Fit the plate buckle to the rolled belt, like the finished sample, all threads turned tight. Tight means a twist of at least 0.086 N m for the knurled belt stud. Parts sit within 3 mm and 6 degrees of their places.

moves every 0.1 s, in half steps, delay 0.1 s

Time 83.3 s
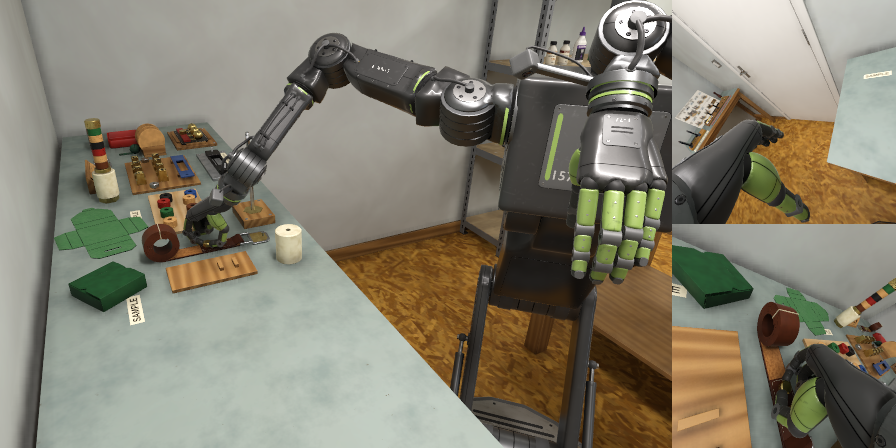C527 R434633486500600500404500528005t518532606i519561608m507545563r490542556l478542551e504538518 L574562367500600500530500595096t515512623i521394624m504394625r487393622l472396602e654519366

R503500501500542500500
R503500501501570502500
R503500503501586502500
R503500503500594500500
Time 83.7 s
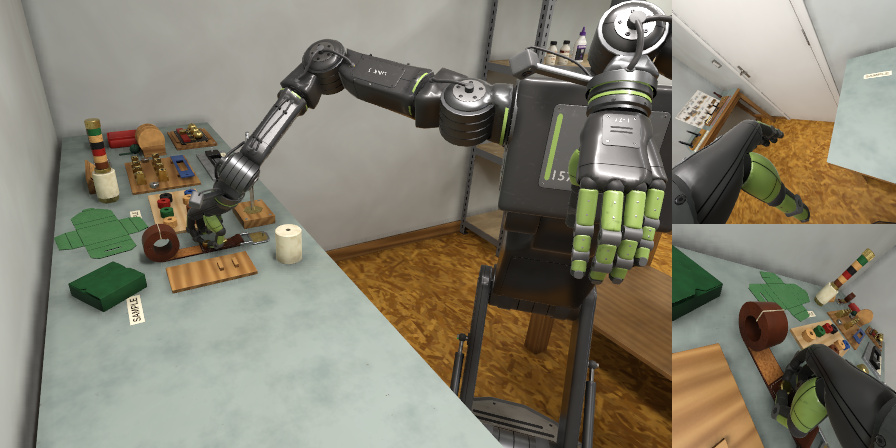C527 R434633486499600500426500567005t518532606i519560608m507545563r490542556l478542551e500542512 L574562367500600500530500595096t515512623i521394624m504394625r487393622l472396602e654519366

R503500503500598500500
R503500501502598499500
R504500501502596499500
R504500501500596500500
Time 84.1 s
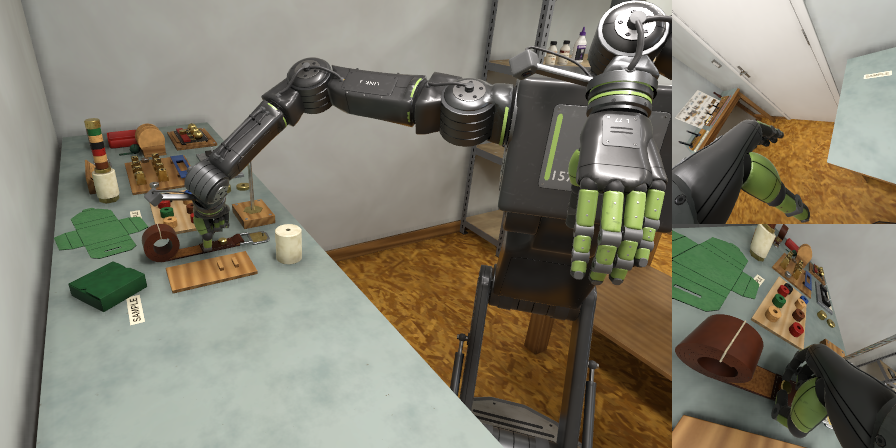C527 R434634486500600500489500599005t518532606i519561608m507545563r490542556l478542551e493550500 L573562367500600500530500595096t515512623i521394624m504394625r487393622l472396602e654519366

R504500501500598500500
R504500501501590502500
R504500501501558502500
hold
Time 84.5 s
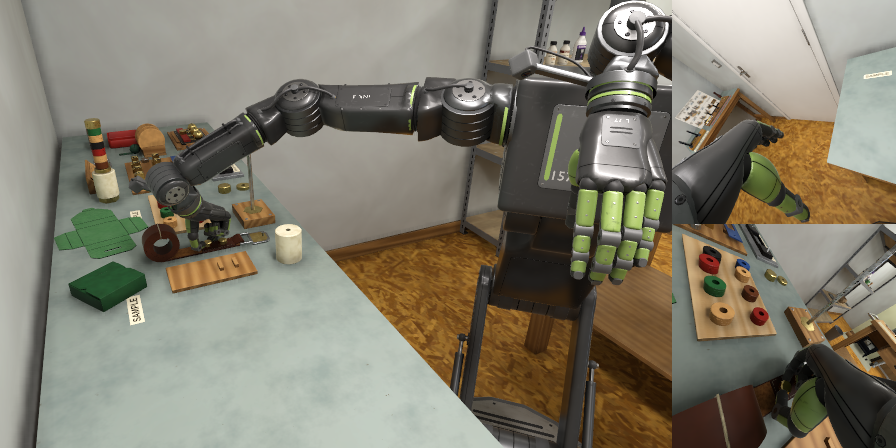C527 R434634486500600500548500588005t518532606i519561608m507545563r490542556l478542551e489557488 L573562367500600500530500595096t515512623i521394624m504394625r487393622l472396602e654519366

hold
R504500501
Rt500504498i501493496
R504498501t500502500i500497499
R504496501t500499500i500501500
R506494500499496498500t500496501i500503500
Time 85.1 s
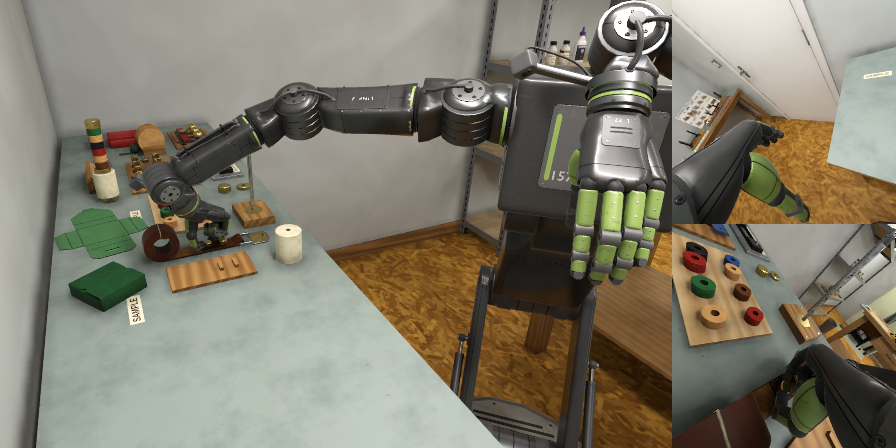C527 R434634486500600500548500588007t518531606i519561608m507545563r490542556l478542551e489557487 L573562367500600500530500595096t515512623i521394624m504394625r487393622l472396602e654519366

R509490501499482498500t500495500i500505500
R505490503500444500500
R501492504498406501500t499499500i499503500m500499503r500499502l500499501
R501494504498386501500m500499507r501497503l500499503e530460581
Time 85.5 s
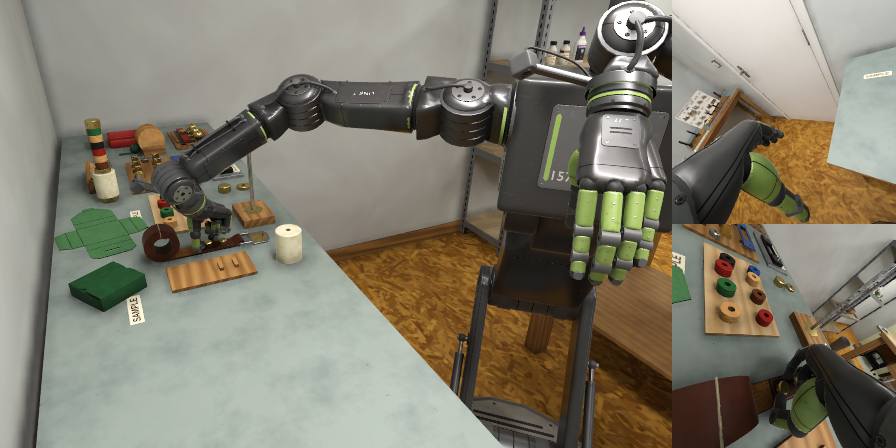C527 R434633486500600500510500599013t518527606i518566608m507545563r490542556l478541551e491551497 L573562367500600500530500595096t515512623i521394624m504394625r487393622l472396602e654519366

R503494503500382500500m500498507r500499506
R503498501499384498500m500500506r500499504l501499506
R500498500499386498500m500500505r500500503e541460562
R500498500497384499500r500500502l500500503
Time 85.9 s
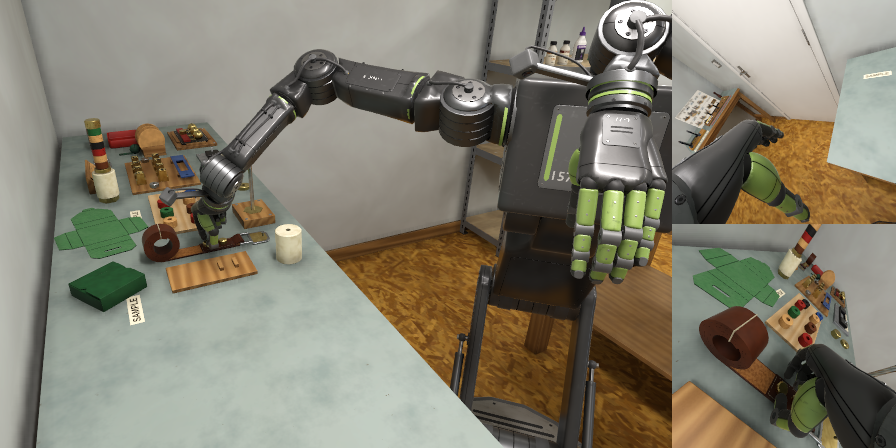C527 R434632487500600501430500571012t517528607i518567608m507543572r490540562l478540557e500542512 L573562367500600500530500595096t515512623i521394624m504394625r487393622l472396602e654519366

R502496499497392499500r500500502l500500502
R503496501500432500500r500500502
Rr500500502
R501498497498498501500r500500502l501499501
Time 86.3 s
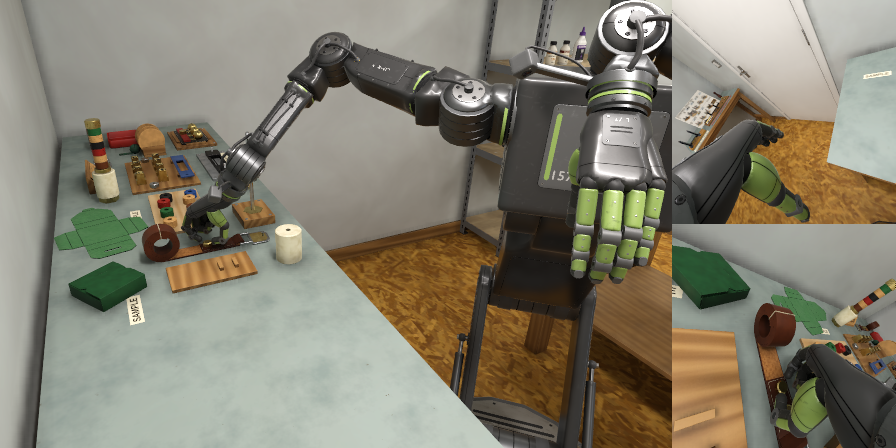C527 R434632487500600501403500526012t517528607i518567608m507543574r490540565l478540559e505537519 L574562367500600500530500595096t515512623i521394624m504394625r487393622l472396602e654519366

hold
Rt500505500i500494500
R501500502
R500502500i500494500
